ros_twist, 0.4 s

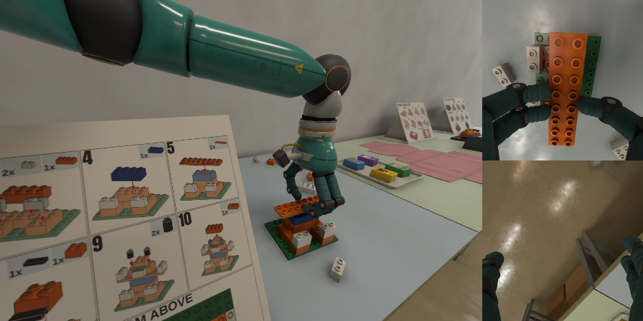R 352 -443 248, -1 0 -100, 14 99 0, 126, tips 0 -75 146, 12 74 147, -12 74 147. L 499 11 77, -3 -2 -100, 74 68 -3, 25, tips 0 23 130, 12 -19 131, -12 -19 131. Base. Head 22 22. Camera 194 34 293, 86 34 -38, 37 -93 0

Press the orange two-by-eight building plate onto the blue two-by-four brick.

right_twist: {linear: {x: 0.000, y: 0.000, z: 0.000}, angular: {x: 0.00, y: 0.00, z: 0.00}}
right_gripper: {position: 0.126}
right_thumb: {thumb_x: 0.000, thumb_y: 0.000, thumb_z: 0.000}
right_index: {index_x: 0.000, index_y: 0.000, index_z: 0.000}
right_middle: {middle_x: 0.000, middle_y: 0.000, middle_z: 0.000}
left_twist: {linear: {x: 0.000, y: 0.000, z: -0.015}, angular: {x: 0.01, y: -0.02, z: 0.00}}
left_gripper: {position: 0.010}
left_thumb: {thumb_x: 0.000, thumb_y: 0.010, thumb_z: 0.004}
left_index: {index_x: 0.000, index_y: -0.007, index_z: 0.004}
left_middle: {middle_x: 0.000, middle_y: -0.007, middle_z: 0.004}
cmd_vel: {linear: {x: 0.000, y: 0.000}, angular: {z: 0.000}}
head: {pan: 0.00, tilt: 0.00}
